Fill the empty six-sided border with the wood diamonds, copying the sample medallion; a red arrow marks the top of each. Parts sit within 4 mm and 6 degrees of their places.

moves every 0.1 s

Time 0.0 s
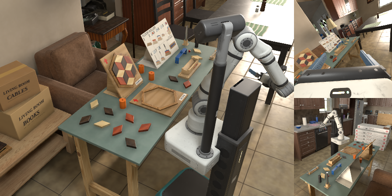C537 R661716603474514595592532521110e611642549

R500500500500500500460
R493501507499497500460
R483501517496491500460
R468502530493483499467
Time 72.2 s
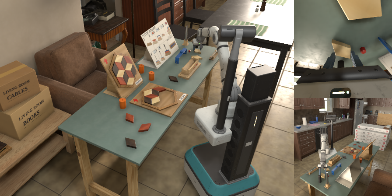C537 R608793823496590544400500490050e627714710

R500494500
R500487500
R499477499
R498470495500499500500
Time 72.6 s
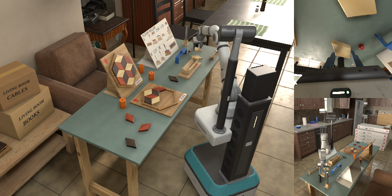C537 R608787823496590544400500490050e627712709

R492464479500493500500
R486462462500488500500
R482470450500484500500
R481481449499483501500
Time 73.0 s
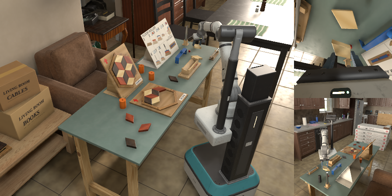C537 R602774808488589543404500474050e628701697

R482491451499484501500
R482493453499485500500
R481495453500484500500
R480495452499484500500
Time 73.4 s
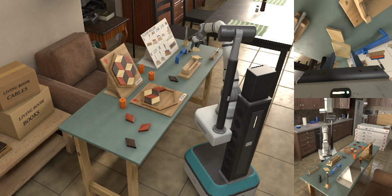C537 R595772789479589540412500453050e629692682

R479496449499483500500
R477496448499483500500
R477497448500482500500
R476497447500482500500
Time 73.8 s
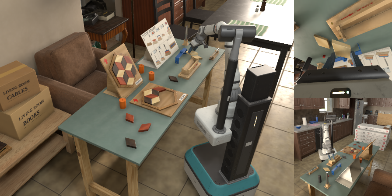C537 R587770768470589534425500433050e631686667

R475498446499482500500
R474498445499482501500
R473499445499481501500
R473499444499480500500
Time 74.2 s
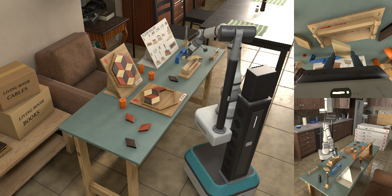C537 R576770745463589525445500417050e633682654

R472499444499480500500
R470499443499480500500
R470499444500481500500
R469500444500481500500
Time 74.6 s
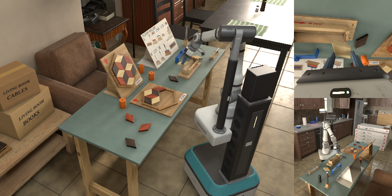C537 R565770722458590514469501405050e636681644

R468500443499480501500
R467501442499479501500
R466501442499479500500
R464501441499479500500
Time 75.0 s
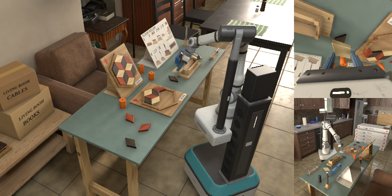C537 R552770699456590501497500400050e639681638

R463502441499478500500
R462503441499478501500
R462505442499479501500
R462506443500479500500
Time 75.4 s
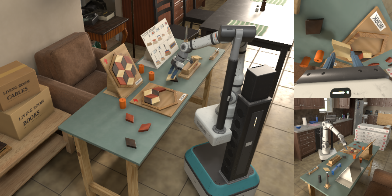C537 R538772675457590488526500404050e637681639

R461510444500479500500
R463515447499480500500
R472521460499485501500
R483523476499491501500
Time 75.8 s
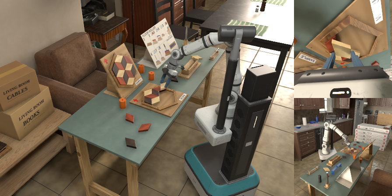C537 R526779656461590478549500413050e627682642

R492520490
R496514497500499500500
R499507500
hold
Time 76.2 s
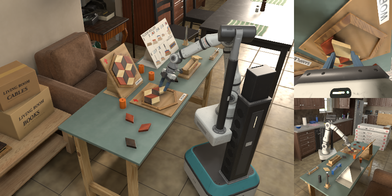C537 R524784654461589477551500414050e622682643

hold
hold
R500501500
R500503499
R500505498
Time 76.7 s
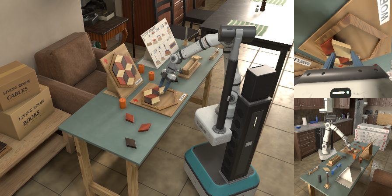C537 R524784654461589477551500414050e622683643

R500506498
R500506498
R500505499
R500505500
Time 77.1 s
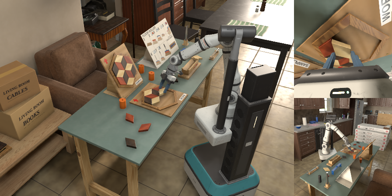C537 R524787653461589477551500414050e621683643

R500505501
R499505500
R499504500
R499504500
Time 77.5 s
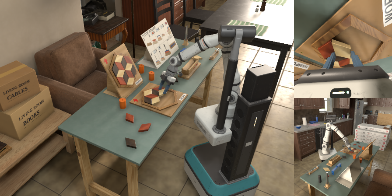C537 R524789654461589477551500414050e619683644

R499504501500500500510
R499503501500500500508
hold
hold
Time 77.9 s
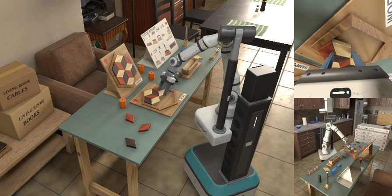C537 R524790654461589477551500414058e618683644

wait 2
R500493500
R500486498500500500510
R496483488500501500500
R490484475501502500500
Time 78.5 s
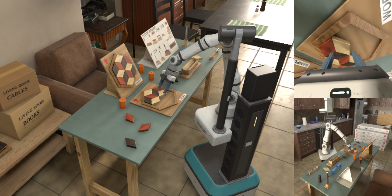C537 R523785652461589478550500413064e621683643

R484489458501504500500
R481493447500506500500
R478497441500507500500
R477499440500507500500
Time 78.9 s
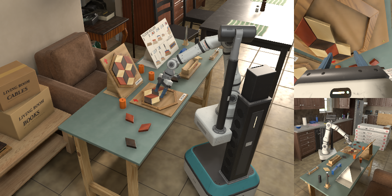C537 R517782633460590481544501410068e620683638

R478500440500507500500
R478499440500507500500
R478499440500507499500
R478500440500507499500
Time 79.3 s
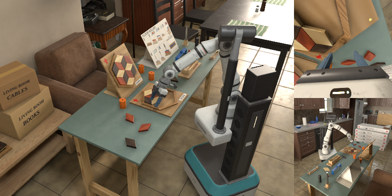C537 R508782608459590486535501406068e612685632

R478501440500507500500
R478502440499506500500
R478503440499506500500
R479505443500507500500
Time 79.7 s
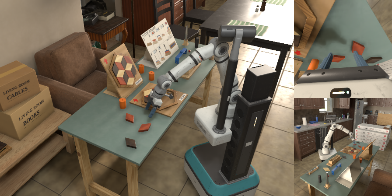C537 R500783584459591490526501403068e601690621

R483508452500506500500
R487510465500504500500
R493510481499502500500
R497509492
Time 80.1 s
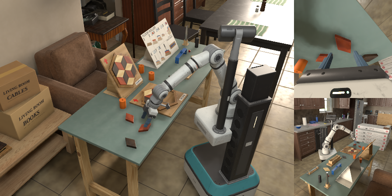C537 R495786568459591493520501402068e594695613

R500506499
hold
hold
hold
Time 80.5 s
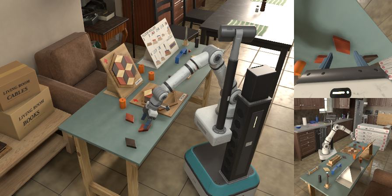C537 R495788568459591492520501402068e593696612

hold
R500506500
R500512500499500500494
R500514499
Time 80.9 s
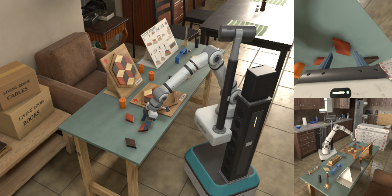C537 R494791568459591492520500402068e592696612

R500511500
R500507500
R500505500
hold
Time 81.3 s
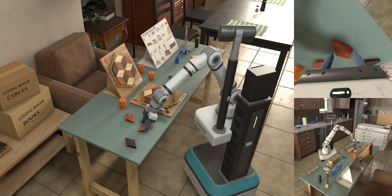C537 R494794568459591491520500402062e591697611

hold
hold
R500499500500500499478
hold
hold
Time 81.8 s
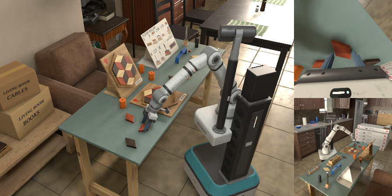C537 R495794568459591491520499402054e591697611

hold
hold
hold
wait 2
R500495501
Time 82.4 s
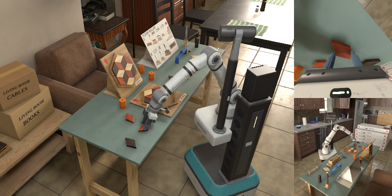C537 R495794568459591491520500402050e591697611

R500488502
R503477507500502501500
R507471515500506500500
R514474530500512500500
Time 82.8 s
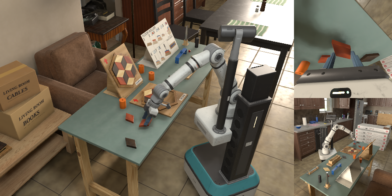C537 R496784572459591493514499401050e595694614

R520484544501517500500
R525492552501520500500
R526495554501521500500
R526498555501521500500
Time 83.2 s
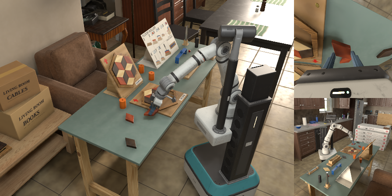C537 R505781593458591505487500401050e605688622

R526500555501521500500
R526501554500521500500
R525502552500520500500
R522504545501517500500
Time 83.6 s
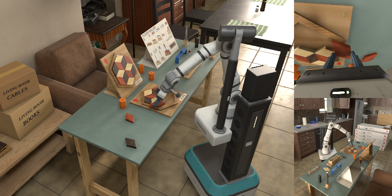C537 R515782614461591516460499408050e615684629

R517507535501514500500
R510509521501509499500
R504508509
R501505502
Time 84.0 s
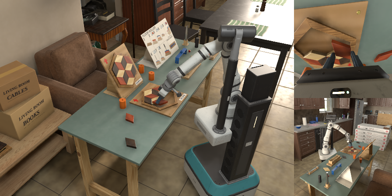C537 R519785622464591521450501413050e616684631

hold
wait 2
R500500500
R500502499499500501500
R499503498
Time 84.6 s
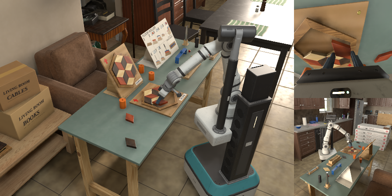C537 R519786622463591521451500413050e616684630

R499504499499500500500
R500504499
R500505500
R500505500
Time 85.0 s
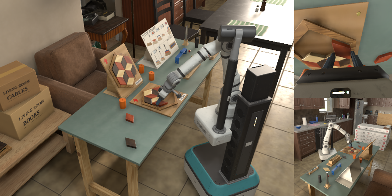C537 R519788622464591520451499413050e615684630

R499505501
R499505500
R499505500
R499505499
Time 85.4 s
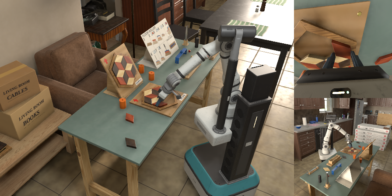C537 R518790622464591520451499413050e614684630

R500504499500500500510
R500502499500500500508
hold
hold
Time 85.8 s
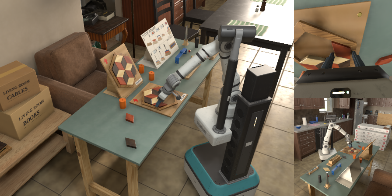C537 R518791621464591520450500413058e613685630

R500500500
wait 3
R500493500
R499486498500500500510
R494482488
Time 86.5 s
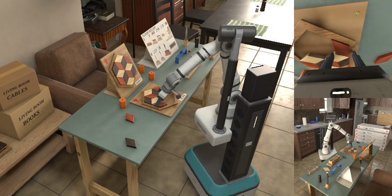C537 R518787621463591520451499413060e614684630

R487485476500499501500
R478490459500497501500
R472494448500496500500
R468497441500496500500
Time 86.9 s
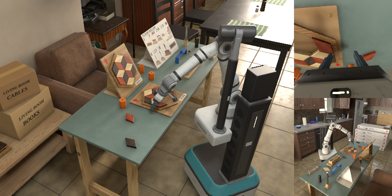C537 R509783603463591519454499411068e609686625

R467499441500497501500
R468499441500496501500
R468500441500496501500
R469500441500496501500
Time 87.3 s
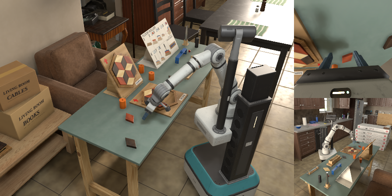C537 R497783579461590518458499409068e596694613

R469500441500496501500
R468500440500496501500
R468501441500496501500
R468503441500496501500
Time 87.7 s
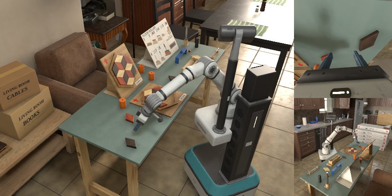C537 R485783555459590516463500407068e584707599

R469503443500496501500
R474505452
R481506464499498501500
R489507480
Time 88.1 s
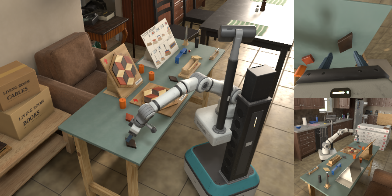C537 R476786537459590514466499406068e574725586

R494508491
hold
hold
hold
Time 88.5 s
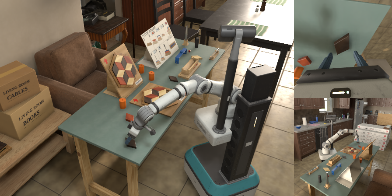C537 R475787536458590514466499406068e573728585

hold
hold
R501507501501499500500
R501513501501498500494
R501515500
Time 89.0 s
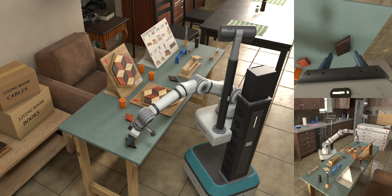C537 R475791536458590514468500405063e573728585

R501511500
R501507500
R500504500
hold
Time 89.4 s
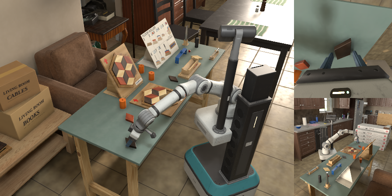C537 R475793536458590514468500405062e573729585

hold
R500500501500500500478
hold
hold
hold
